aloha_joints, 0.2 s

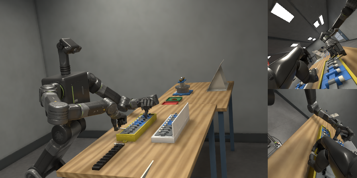R joints 82 49 -93 117 101 -44 -33, 356 -59 33, -1 12 -99, -1 99 12, 1, tips 18 34 107, 18 56 108, 7 44 67, -10 41 60, -21 40 54. L joints 37 34 -32 88 130 -60 -76, 477 61 102, 7 -82 -57, -6 57 -82, 22, tips 17 -22 107, 17 -73 108, 6 -44 74, -10 -40 66, -21 -39 59. Torso joints 294. Base. Camera 1112 -1604 580, -37 91 -18, 93 36 -11
[0.651, 0.587, -0.557, 1.533, 2.264, -1.039, -1.330, 0.23, 0.017, -0.022, 0.107, 0.017, -0.073, 0.108, 0.006, -0.044, 0.074, -0.010, -0.040, 0.066, -0.021, -0.039, 0.059, 1.433, 0.863, -1.625, 2.050, 1.771, -0.767, -0.568, 0.01, 0.018, 0.034, 0.107, 0.018, 0.056, 0.108, 0.007, 0.044, 0.067, -0.010, 0.041, 0.060, -0.021, 0.040, 0.054, 0.294, 0.000, 0.000, 0.000]

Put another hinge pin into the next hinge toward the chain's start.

[0.651, 0.587, -0.557, 1.533, 2.264, -1.039, -1.330, 0.23, 0.017, -0.022, 0.107, 0.017, -0.073, 0.108, 0.007, -0.043, 0.073, -0.010, -0.040, 0.065, -0.021, -0.040, 0.059, 1.441, 0.862, -1.634, 2.060, 1.717, -0.742, -0.507, 0.01, 0.018, 0.036, 0.106, 0.019, 0.054, 0.107, 0.007, 0.044, 0.067, -0.010, 0.041, 0.060, -0.021, 0.041, 0.053, 0.294, 0.000, 0.000, 0.000]
